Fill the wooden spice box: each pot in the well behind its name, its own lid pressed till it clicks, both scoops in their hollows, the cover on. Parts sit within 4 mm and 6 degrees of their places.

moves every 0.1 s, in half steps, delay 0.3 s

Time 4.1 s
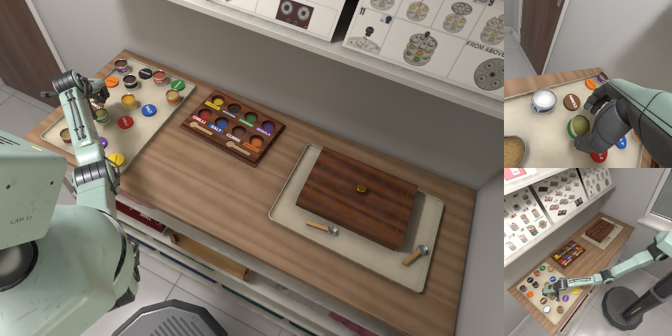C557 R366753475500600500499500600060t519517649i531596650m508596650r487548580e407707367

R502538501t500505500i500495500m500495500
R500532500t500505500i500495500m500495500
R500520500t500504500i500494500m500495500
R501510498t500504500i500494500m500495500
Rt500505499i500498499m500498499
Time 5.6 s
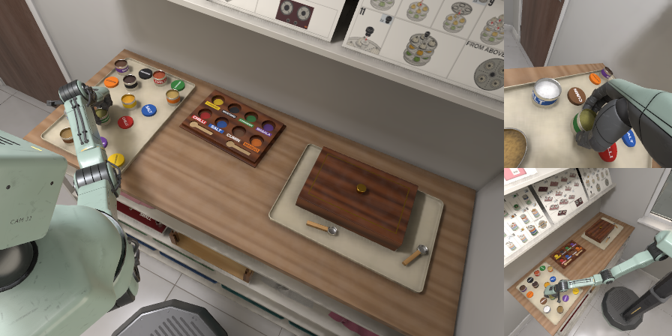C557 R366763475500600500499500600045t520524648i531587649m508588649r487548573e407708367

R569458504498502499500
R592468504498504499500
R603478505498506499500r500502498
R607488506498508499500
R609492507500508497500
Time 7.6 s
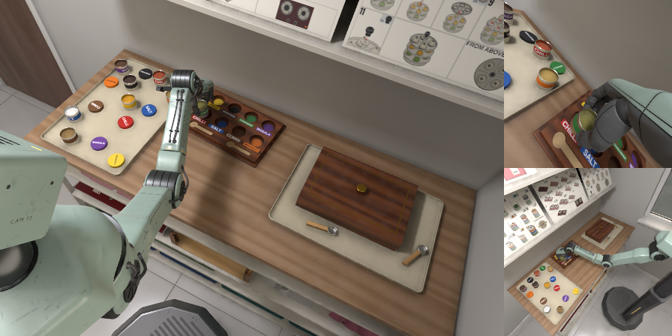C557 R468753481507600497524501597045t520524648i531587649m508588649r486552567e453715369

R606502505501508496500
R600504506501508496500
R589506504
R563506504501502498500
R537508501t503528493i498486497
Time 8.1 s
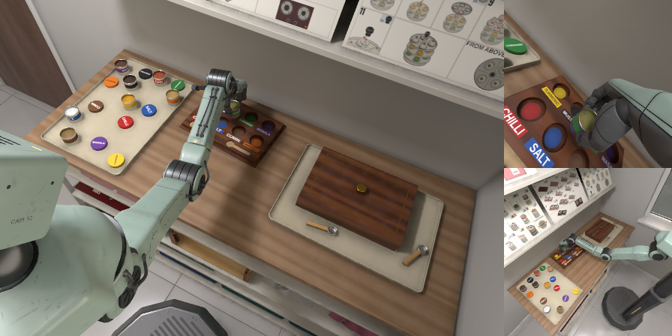C557 R498753483509600496531501595045t520524648i531587649m508588649r486552567e467706373

R513504500
R502500501
hold
hold
hold
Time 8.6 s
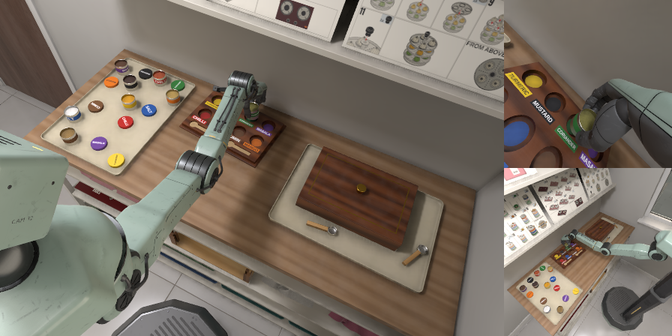C557 R510755484509600497533500595045t520524648i531587649m508588649r486552567e472701374

hold
hold
R500506500
R500514503502500501500
R500514503
R500508500
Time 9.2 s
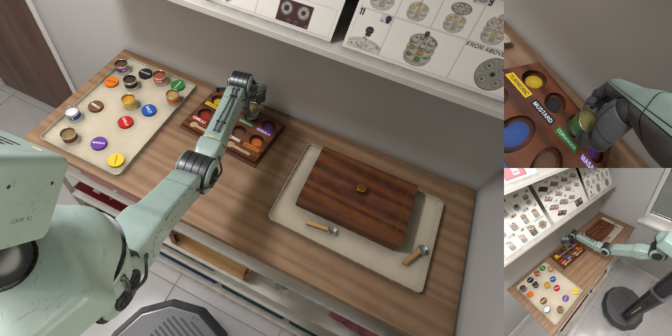C557 R510756484509600497533500595045t520524648i531587649m508588649r486552567e472701374

R494504501
R493504502
R499506502502500507500
R506506499503500512500
R508510496506500512500
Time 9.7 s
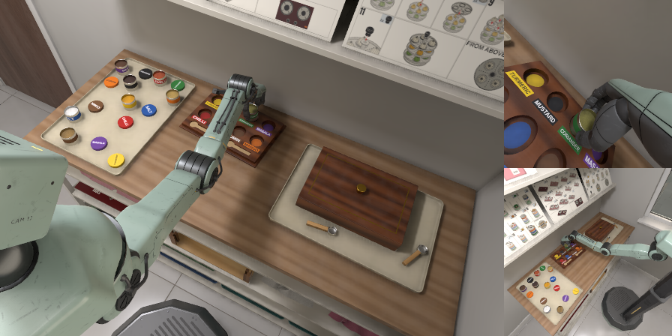C557 R509758484509600497533500595045t520524648i531587649m508588649r486552567e471701374

R508512496505500509500
R505508497
hold
hold
R500502500t502521495i498489498m500490497
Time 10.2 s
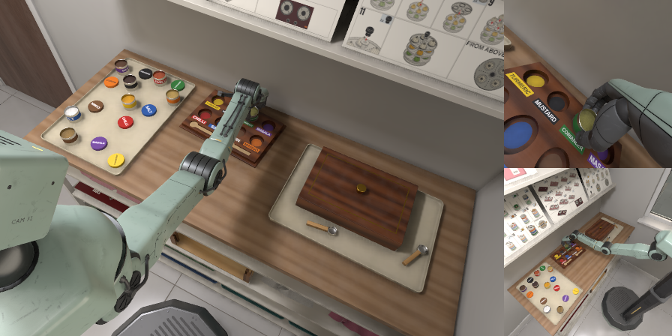C557 R510761484500600501533499595045t520524648i531587649m508588649r486552567e475701373

R500504500t501507499i499496499m500496499
Rt500499500i500501500m500501500
R498498499
R498486499i500501500m500501500
R500472500t500500499i500501500m500501500
R500454500t500498500i500503500m500503500
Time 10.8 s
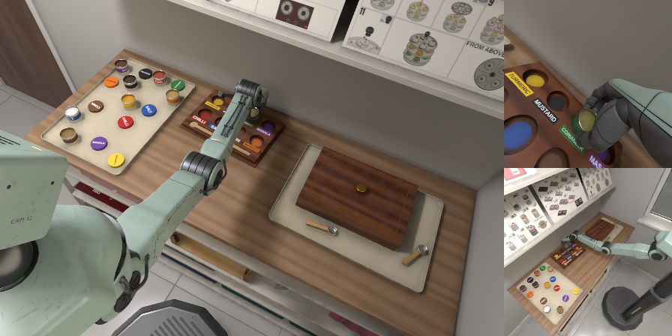C557 R510761484500600501533499595048t520522649i531589650m508589650r486552567e474702373

R492448497499500502500i500502500m500502500r500500501
R468466492t500495500i500505500m500505500r500498504
R440488488t499496500m500503500r500499506
R414500483498496499500r500499506
R395500481498490499500r500499506
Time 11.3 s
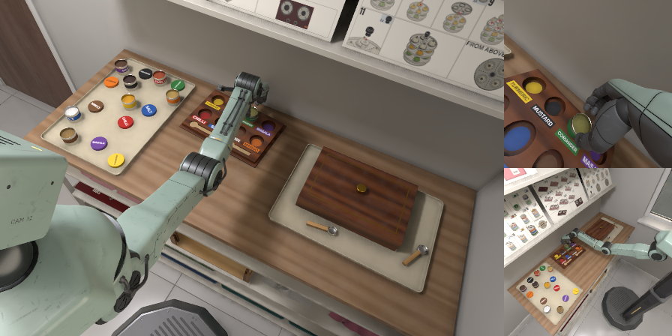C557 R509751484500600501533499594053t520520649i531592650m508592650r486552568e473703372

R392502478499488502500r500498505
R391502477499488502500r500498505
R391502477497486500500
R389502478497486500500
R389502478499486502500
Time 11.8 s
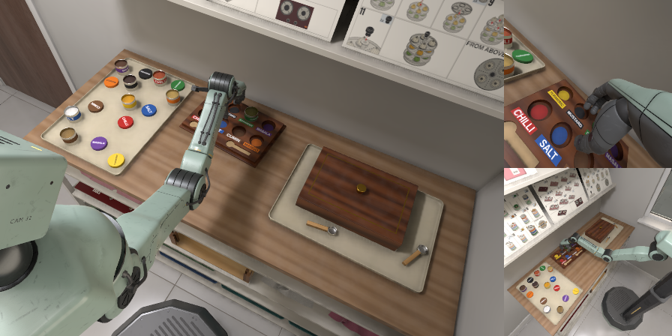C557 R483751478500600501526499596060t519516648i531595650m508595650r487549577e459717366

R391500480499488502500
R392500478499488502500
R391502477499486502500
R391502477499486502500
R392500478499486502500
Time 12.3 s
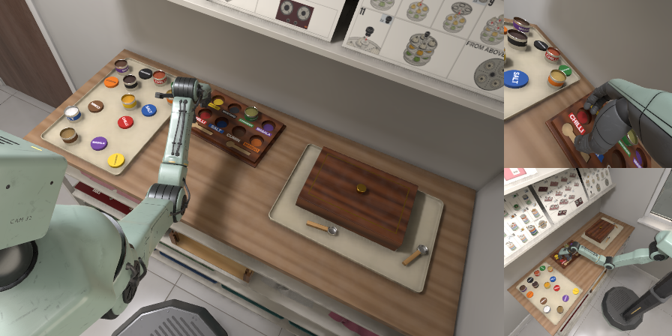C557 R452750472500600501514499599060t519516648i531595650m508595650r487548580e446725361

R392500478500488500500
R392500478500488500500
R392500478497486500500
R392500478499486502500
R392498478499488502500
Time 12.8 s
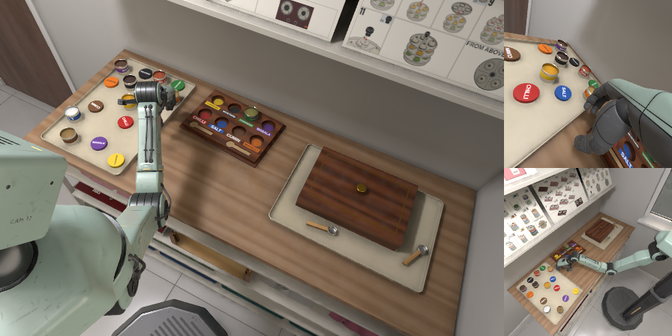C557 R422751466500600501502499600060t519516648i531595650m508595650r487548580e434728357

R392500478500488500500
R391498480500486500500
R392500478499486502500
R392498478500488503500
R392500478502488501500
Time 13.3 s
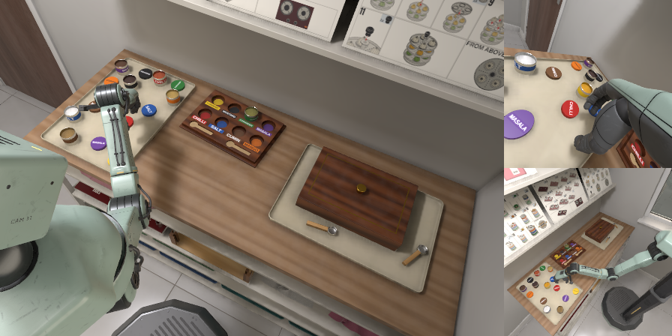C557 R392751460500600500489500599060t519516648i531595650m508595650r487548580e422727355

R392502478500486500500
R395502478500488500500
R399502479500490503500
R411506480499494502500
R436508487
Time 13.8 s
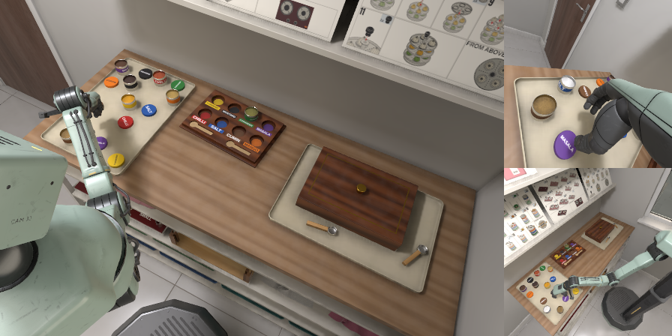C557 R361751454500600500477500597060t519516648i531595650m508595650r487548580e408723354

R463508491502498501500
R485506496
hold
hold
hold
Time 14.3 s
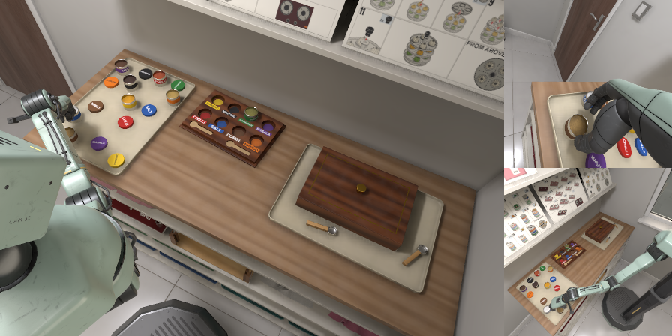C557 R343753450500600500473500596060t519516648i531595650m508595650r487548580e401720353

hold
hold
R503510500
R503524500t500502500i500499500m500499500
R501536498t500505500i500495500m500495500
R501540498t500505500
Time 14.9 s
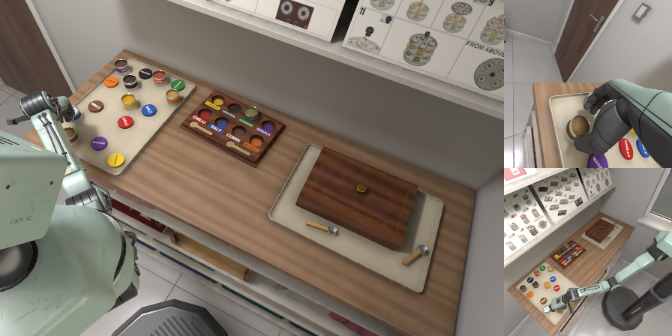C557 R343753450500600500473500596060t519516648i531595650m508595650r487548580e402720353

R501534498t500505500i500495500m500495500
R500522500t500504500i500496500m500495500
Rt500504500i500496500m500495500
Ri500499500m500498500
Rt501514498i499495499m500494498r500501497
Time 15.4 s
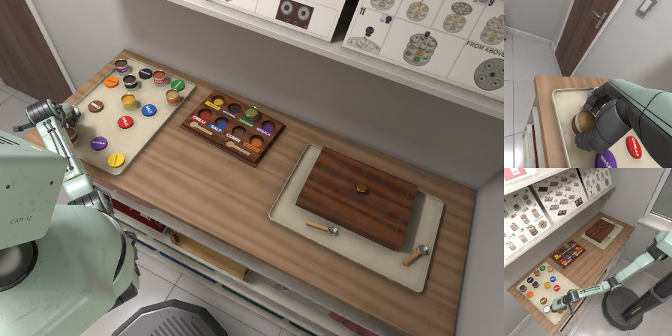C557 R343762450500600500473500596049t520521649i531590650m508590650r487548580e403722352

Rt502525494i499490498m499490496r500500496
Rt502528494i498488498m499488496
R500500500t502528493i498486497m499486496r500500497
Rr500500497
Rm500486496r500500497
R500498500r500501497
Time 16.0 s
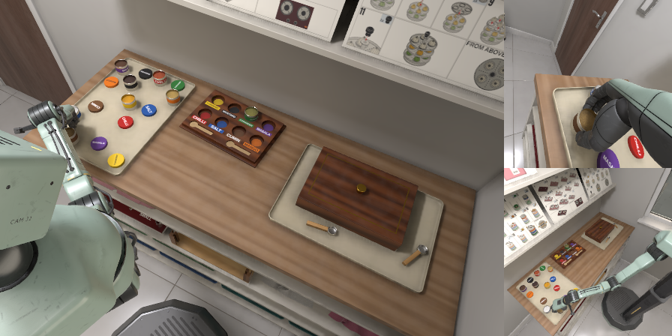C557 R343763450500600500473500596045t520524648i531588650m508588649r487548576e403722351

R503486500r500501497
R509474502
R536464503t501527493r500501497
R566460504
R591466508500500497500
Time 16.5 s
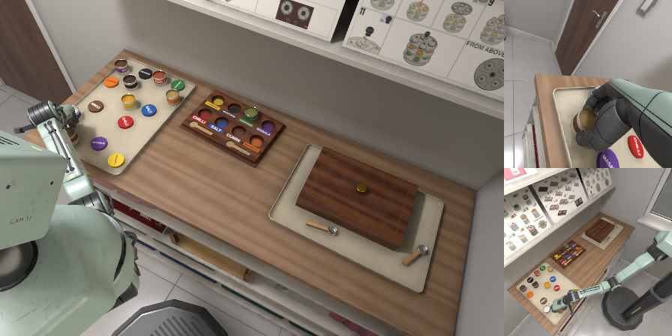C557 R344761450500600500473500596045t520524648i530588649m508588649r487549571e403722352

R604478511r500502499
R609488510
R609494510500500497500
R609496510
R611498509500500497500
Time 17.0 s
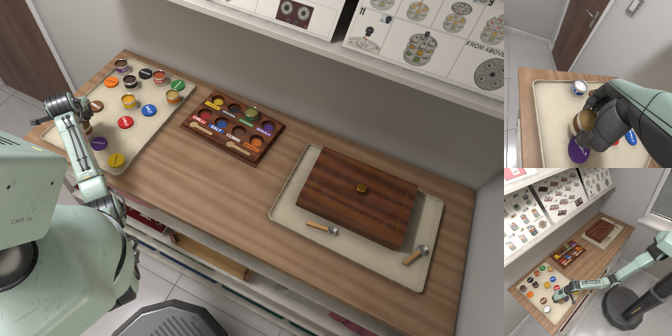C557 R365753452500600501473500596045t519524648i530588649m508588649r486551568e414727352

R609498510500500497500
R609500510
R607500511500500497500
R608500509
R608500509500500497500
